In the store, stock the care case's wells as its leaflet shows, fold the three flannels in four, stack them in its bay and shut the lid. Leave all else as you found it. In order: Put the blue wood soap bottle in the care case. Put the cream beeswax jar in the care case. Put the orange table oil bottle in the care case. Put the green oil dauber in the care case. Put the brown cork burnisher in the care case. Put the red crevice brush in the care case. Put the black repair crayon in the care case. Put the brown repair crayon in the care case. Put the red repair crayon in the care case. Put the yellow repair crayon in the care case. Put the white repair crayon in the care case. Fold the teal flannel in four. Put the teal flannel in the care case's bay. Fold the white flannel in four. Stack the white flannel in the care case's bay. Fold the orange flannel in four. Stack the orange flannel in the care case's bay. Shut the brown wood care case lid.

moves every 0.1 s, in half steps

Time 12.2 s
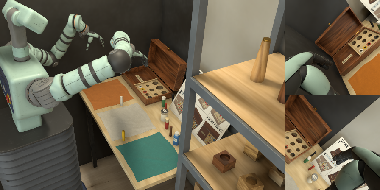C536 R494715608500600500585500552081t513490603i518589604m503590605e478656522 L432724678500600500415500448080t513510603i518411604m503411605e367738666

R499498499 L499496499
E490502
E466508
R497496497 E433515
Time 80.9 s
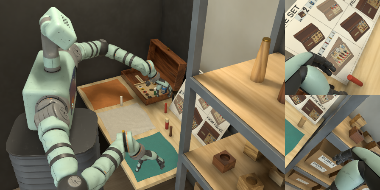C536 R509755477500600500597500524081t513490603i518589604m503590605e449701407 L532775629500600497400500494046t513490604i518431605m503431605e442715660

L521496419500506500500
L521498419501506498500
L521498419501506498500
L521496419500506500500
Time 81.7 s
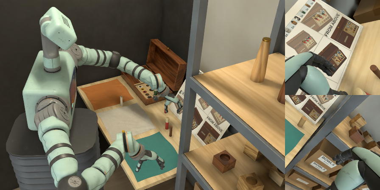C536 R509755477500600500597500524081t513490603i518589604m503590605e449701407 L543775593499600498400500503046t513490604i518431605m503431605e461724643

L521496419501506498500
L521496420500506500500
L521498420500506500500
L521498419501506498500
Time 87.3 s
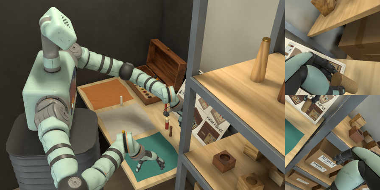C536 R509755476500600500597500524081t513490603i518589604m503590605e449701407 L554765552500600500401500514019t513479604i518445606m503449604e480722609

L475492574500498500500i499511497e481498569
L474498576
L474498576500498500500
L475498574
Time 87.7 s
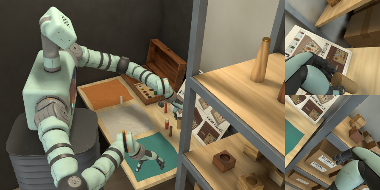C536 R509755476500600500597500524081t513490603i518589604m503590605e449701407 L549765569501600500401501513019t513479604i518445606m503449604e475722625

L475498574501498503500
L475498574
L474498576500498500500
L474496576500496500500
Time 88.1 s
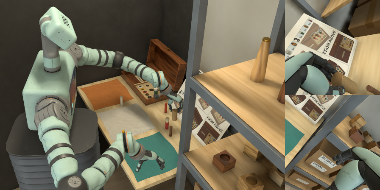C536 R509755476500600500597500524081t513490603i518589604m503590605e449701407 L544765586501600500401500511019t513479604i518445606m503449604e467722638

L475496574
L475498574500498500500
L475498574500498500500
L475498574
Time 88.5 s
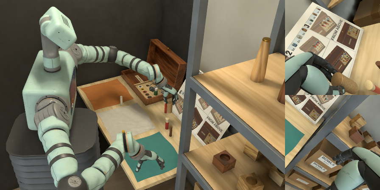C536 R509755477500600500597500524081t513490603i518589604m503590605e449701407 L539765602500600500400500509019t513479604i518445606m503449604e458719649

L475496574500498500500
L475496574
L475498574499498502500
L475498574499496502500
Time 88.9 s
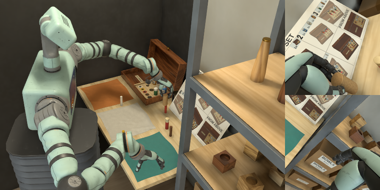C536 R509755477500600500597500524081t513490603i518589604m503590605e449701407 L533765618500600500400500508019t513479604i518445606m503449604e448715658

L475496574
L475498574502498501500
L475498574
L475496574500498500500
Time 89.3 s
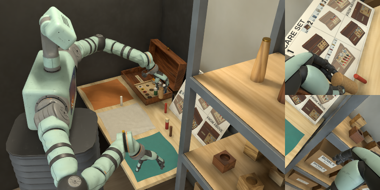C536 R509755477500600500597500524081t513490603i518589604m503590605e449701407 L528765635500600500400500506019t513479604i518445606m503449604e439709664

L475496574500496500500
L476498572
L475498574500498500500
L474496571500498500500
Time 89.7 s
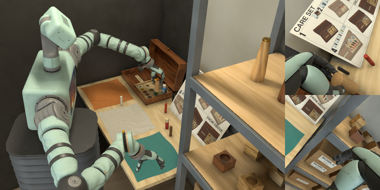C536 R509755477500600500597500524081t513490603i518589604m503590605e449701407 L523765651500600500400500504019t513479604i518445606m503449604e431703667

L474496571
L475498574500498500500
L475498574
L476504570502498501500
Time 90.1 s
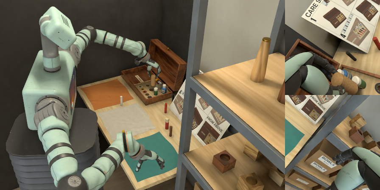C536 R509755477500600500597500524081t513490603i518589604m503590605e449701407 L517765668500600500400500503019t513479604i518445606m503449604e425699669

L479514562502496501500
L487532538
L498546512
L502542501
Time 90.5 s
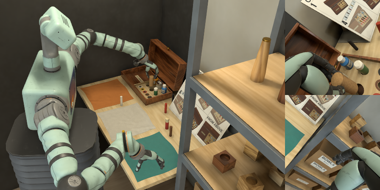C536 R509755477500600500597500524081t513490603i518589604m503590605e449701407 L516773675500600500400500502019t513479604i518445606m503449604e424703669

L501530498e510518495
L498516499
hold
hold
hold
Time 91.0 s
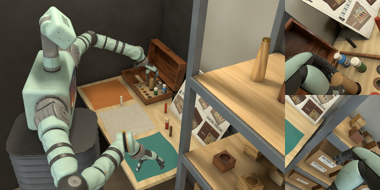C536 R509755477500600500597500524081t513490603i518589604m503590605e449701407 L516777675500600500400500502019t513479604i518445606m503449604e426706668

hold
hold
L499496497
L499496496
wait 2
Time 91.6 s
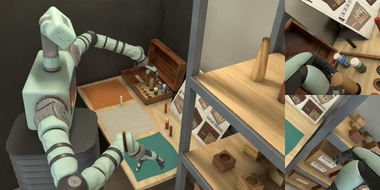C536 R509755477500600500597500524081t513490603i518589604m503590605e449701407 L516777675499600500400499502019t513479604i518445606m503449604e426706668

L497496497
hold
L498496499
L499500502496500499500
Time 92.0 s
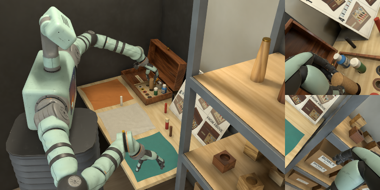C536 R509755477500600500597500524081t513490603i518589604m503590605e449701407 L516777674500600500400500502019t513479604i518445606m503449604e426705668

L499506502
L499508502496500499500
L501506503494500498500
L501506504
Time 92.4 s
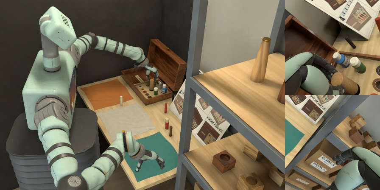C536 R509755477500600500597500524081t513490603i518589604m503590605e449701407 L517779675501600496400501502019t513479604i518445606m503449604e426708667

L497506501
L498504499500500500500
L498502499
L498502499
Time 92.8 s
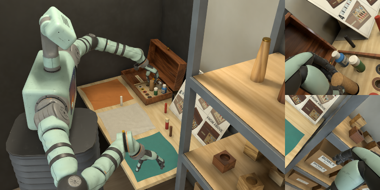C536 R509755477500600500597500524081t513490603i518589604m503590605e449701407 L517781675501600496400501502019t513479604i518445606m503449604e426710667

L498502499
L498502499
L499502497
L499504497
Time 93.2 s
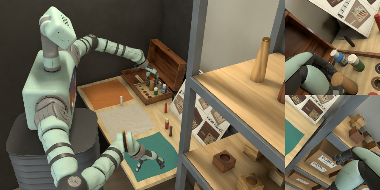C536 R509755477500600500597500524081t513490603i518589604m503590605e449701407 L517782675501600496400501502019t513479604i518445606m503449604e427711667

L498504499
L498506499
L498508499
L498508499
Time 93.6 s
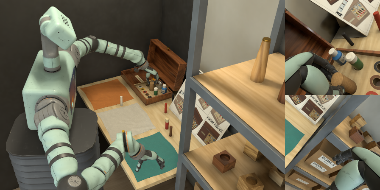C536 R509755477500600500597500524081t513490603i518589604m503590605e449701407 L517784675500600496400501502019t513479604i518445606m503449604e427712666

L499506497
L499506497
L498504499
L498502499
